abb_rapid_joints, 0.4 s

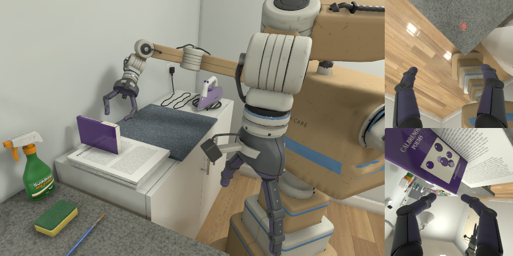R joints 102 39 -84 38 -70 39 -72, 608 -310 176, 42 68 -60, -91 27 -32, 50, tips 0 -34 146, 0 33 146. L joints 147 11 -146 72 -72 61 -136, 454 279 242, 0 0 -100, 0 -100 0, 126, tips 0 75 146, 0 -74 147. Torso joints 388. Camera 656 513 533, -34 -82 -45, -93 36 5
T_ROB_R: MoveAbsJ [101.9,39.1,-83.5,38.0,-70.0,38.9,-72.2], vmax, fine, tool0;
T_ROB_R: g_MoveTo 49.8;
T_ROB_R: Set_thumb [0.0,-33.8,145.7];
T_ROB_R: Set_index [0.0,32.6,146.5];
T_ROB_L: MoveAbsJ [147.0,10.8,-145.7,72.5,-71.8,60.9,-135.5], vmax, fine, tool0;
T_ROB_L: g_MoveTo 126.1;
T_ROB_L: Set_thumb [0.0,74.5,146.0];
T_ROB_L: Set_index [0.0,-74.1,146.5];
Set_torso [387.7];

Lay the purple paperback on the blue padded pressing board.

T_ROB_R: MoveAbsJ [111.9,28.4,-105.8,33.7,-65.9,39.9,-80.4], vmax, fine, tool0;
T_ROB_R: g_MoveTo 50.0;
T_ROB_R: Set_thumb [0.0,-34.0,145.7];
T_ROB_R: Set_index [0.0,32.6,146.0];
T_ROB_L: MoveAbsJ [147.0,10.7,-145.9,72.4,-71.8,61.1,-135.7], vmax, fine, tool0;
